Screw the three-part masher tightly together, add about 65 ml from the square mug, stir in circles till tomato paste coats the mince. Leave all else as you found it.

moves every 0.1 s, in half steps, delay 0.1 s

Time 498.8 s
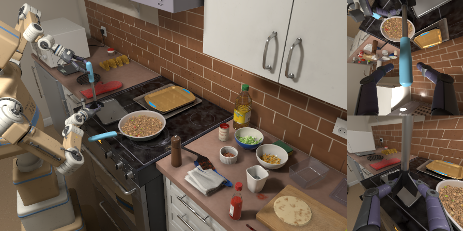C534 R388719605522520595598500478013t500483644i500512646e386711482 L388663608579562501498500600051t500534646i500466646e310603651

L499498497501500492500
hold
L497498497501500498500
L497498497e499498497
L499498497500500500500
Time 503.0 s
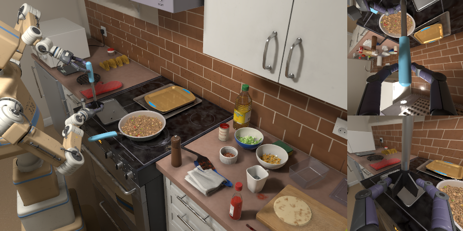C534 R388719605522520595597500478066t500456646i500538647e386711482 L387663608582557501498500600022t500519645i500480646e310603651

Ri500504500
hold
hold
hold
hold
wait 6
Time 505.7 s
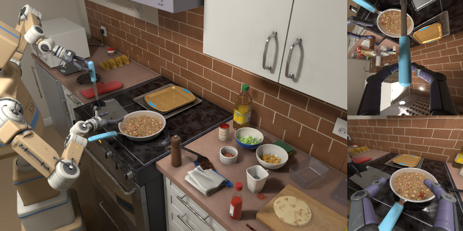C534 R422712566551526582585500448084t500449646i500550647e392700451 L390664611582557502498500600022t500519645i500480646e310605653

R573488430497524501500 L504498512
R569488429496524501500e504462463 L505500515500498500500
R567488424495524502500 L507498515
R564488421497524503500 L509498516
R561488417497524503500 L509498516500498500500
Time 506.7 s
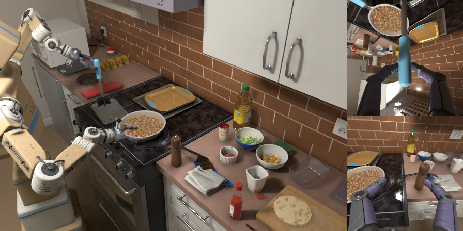C534 R458707521579534551554500416084t500449646i500550647e389679429 L395664619582557504495500600022t500519645i500480646e309611659

R534488410497522501500 L507498517
R522490425497518501500e476490477 L505498515501498498500
R518490432499516504500e466522482 L504498512
R516492429499518504500e460542486 L504498512500498500500
R517490421497520501500e459548490 L504498512
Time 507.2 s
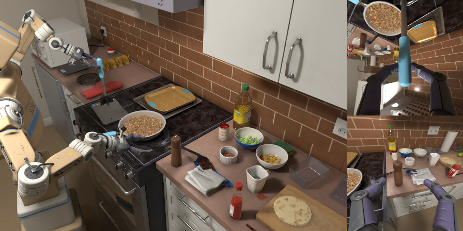C534 R467705498586537536539500408084t500449646i500550647e382674420 L398665623582557505494500600022t500519645i500480646e309613661

R516488412497520501500e456550493 L506498513
R512488405499522504500e456550497 L507498515500498500500
R509486397499526504500e459550503 L507498517
R503486395499526502500e463548508 L507498517
R499486394499526502500e467544510 L507498517501498498500
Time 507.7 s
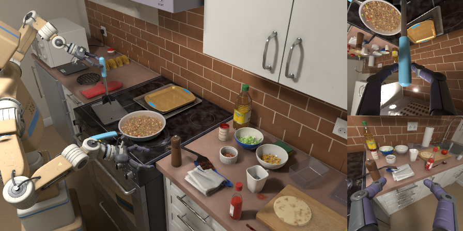C534 R471703472590540518519500402084t500449646i500550647e370685418 L401665627582557506493500600022t500519645i500480646e309615663

R493486398499524504500e475536510 L507498517
R491486397499524504500e481532512 L509498518498498499500
R487486398499526504500e485528514 L507500517
R482486400501526503500e489522513 L507500517500498500500
R479486402501524503500e492518510 L505498515
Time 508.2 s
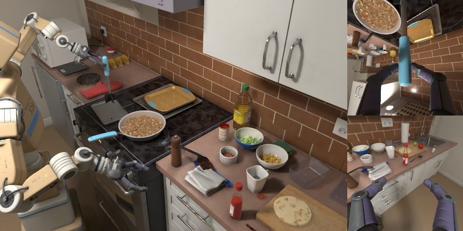C534 R469701443590544498497500400084t500449646i500550647e361695420 L404666631582557507491500600022t500519645i500480646e309618664

R478486401501524504500e495512507 L503496510
R475484402499524504500e499504504 L503496510
R474484404499524504500e504510508 L503498510
R474488410501522503500e506508508 L500500511
R479488421501518503500 L502498511500498500500
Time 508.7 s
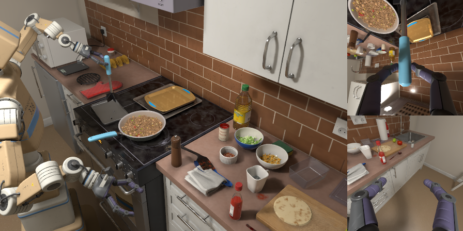C534 R462699415586547479476500403084t500450646i500550647e359699422 L406666634582557508491500600022t500519645i500480646e309619665

R483488439499512502500 L503498510
R488490462500508500500 L502498507
R493492483 L498496506
hold
hold
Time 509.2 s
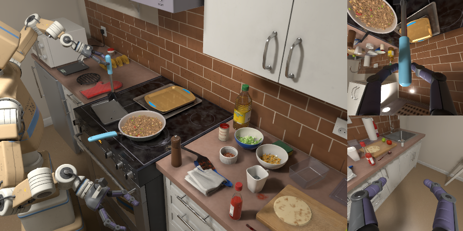C534 R459698402583548473469500405084t500450646i500550647e358698421 L407666636582557508490500599022t500519645i500480646e309620666

hold
hold
R496496501
R495494502 L497496503
R493494502 L496496505
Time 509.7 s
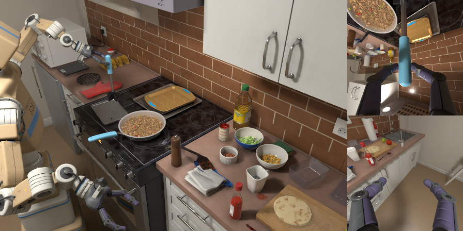C534 R459698402583548473469500405084t500450646i500550647e358698421 L407666636582557508490500600022t500519645i500480646e309620666

R495494502
hold
L496498501
hold
E494499
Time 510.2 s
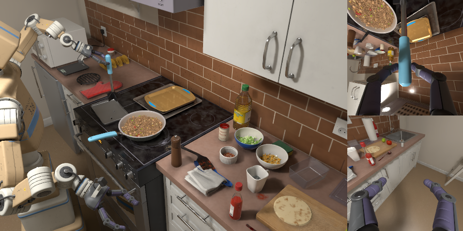C534 R459697403583548473469500405084t500449646i500550647e358698421 L407666636582557508490500599022t500519645i500480646e309620666

E472497
E440494
E408492
E385490
E378489
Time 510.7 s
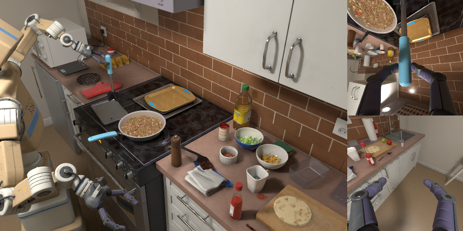C534 R459697403583548473469500405084t500450646i500550647e358698421 L407666636582557508490500599022t500519645i500480646e309620666

E388490
E412492
E448496
hold
hold
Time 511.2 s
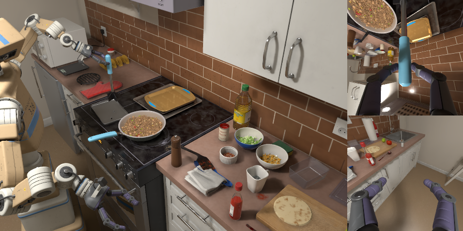C534 R459697403583548473469500405084t500450646i500550647e358698421 L407666636582557508490500599022t500519645i500480646e309620666

hold
hold
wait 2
B500499501
B499496506
B498489515
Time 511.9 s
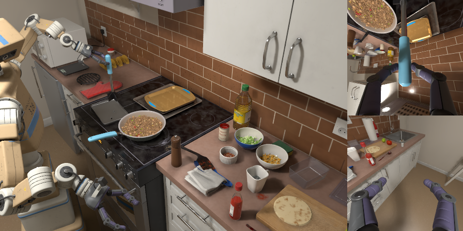C534 R460697403583548473469500405084t500450646i500550647e358698421 L407666637582557508490500599022t500519645i500480646e308620666

B497481526
B495473536
B494467544
B494460553
B494455559
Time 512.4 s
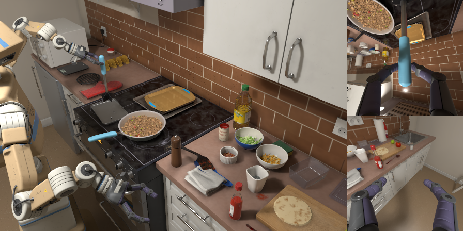C534 R479697410586548484481500402084t500450646i500550647e374698416 L397666635580557519477500597022t500519645i500480646e297620653

B493451566
B493449569
B493445573
B492444574
B492444575
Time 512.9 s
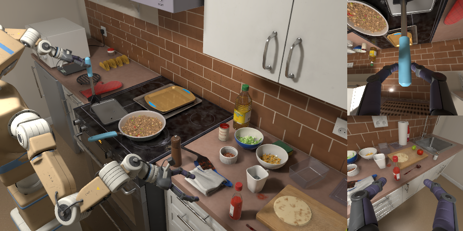C534 R517697432587548507507500400084t500450646i500550647e412698411 L378666628572557539453500588022t500519645i500480646e278620621

B493444575
B493445573
B493449568
B494454562
B494458555
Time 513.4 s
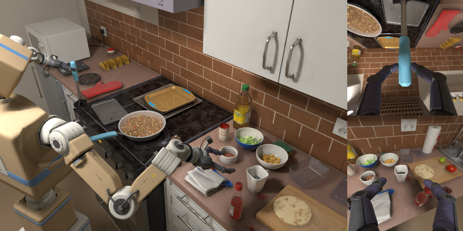C534 R548698465582548530534500406084t500450646i500550647e454698416 L362666616559557557430500572022t500519645i500480646e267620582

B494464548
B495471539
B496478530
B498485520
B499493510
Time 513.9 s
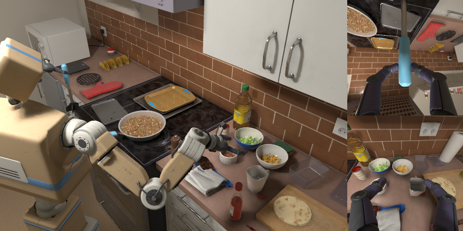C534 R561698487577548542548500412084t500449646i500550647e478698425 L354666607549557566420500560022t500519645i500480646e265621556

hold
hold
Lt500471485i500544472
hold
hold
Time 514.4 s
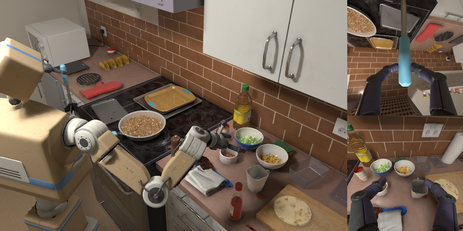C534 R562697488576548543549500413084t500450646i500550647e480698426 L353666607549557566420500559022t500519645i500481646e266620554

hold
hold
hold
hold
hold
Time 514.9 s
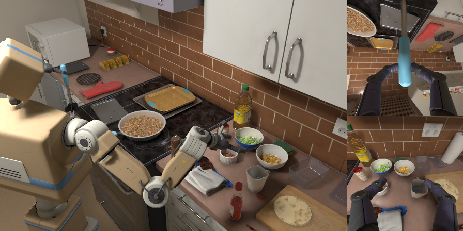C534 R562697488576548543549500413084t500450646i500550647e480698426 L354666607549557566420500559022t500519645i500481646e266620554

hold
R503512493e489518511
R507530488500502500500e477536519
R511546483
R515558478500504500500
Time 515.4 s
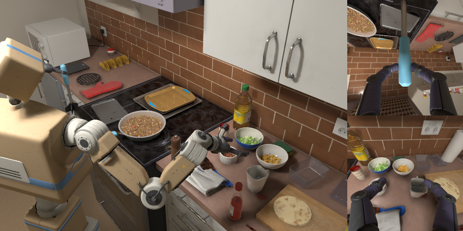C534 R563702487576548543549500413084t500450646i500550647e478702428 L354666607549557566420500559022t500519645i500481646e266620554

R517568474500506500500
R518572473501508498500
R518574473501508498500
R519570475501506498500
R526572478501506498500e487508499
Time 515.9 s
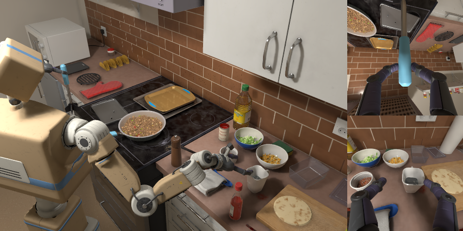C534 R569722480578548539544501410084t500450646i500550647e468710427 L354666607549557566420500559022t500519645i500481646e266620554

R532570485500508500500
R537558493498508499500
R537544504499506497500
R533532509501506498500
R529520509500506500500
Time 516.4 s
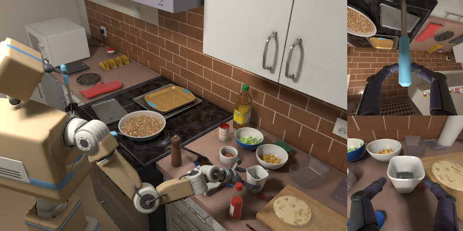C534 R579740478581548534538500408084t500450646i500550647e469711431 L354666607549557566420500559022t500519645i500481646e266620554

R524512510500504500500
R520510508
R511504504
hold
hold
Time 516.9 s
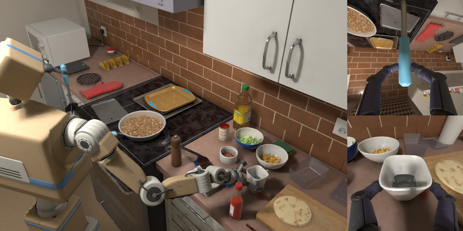C534 R585744480582548532536500407084t500450646i500550647e474709437 L354666607549557566420500559022t500519645i500481646e266620554

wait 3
R497496501t500506500i500495500
R497496503
Rt500504500i500495500
Ri500495500
Ri500495500
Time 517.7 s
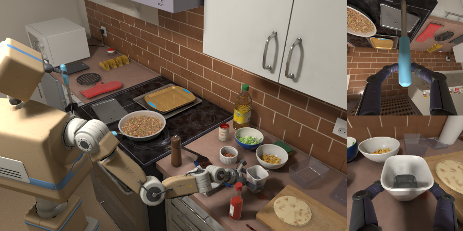C534 R585743481582548532536500407075t500455646i500546647e474709437 L354666607549557566420500559022t500519645i500481646e266620554

Rt500501500i500495500
Rt500503500i500495500
Rt500505500i500499500
Rt500505500i500501500
R496492500t500505500i500501500
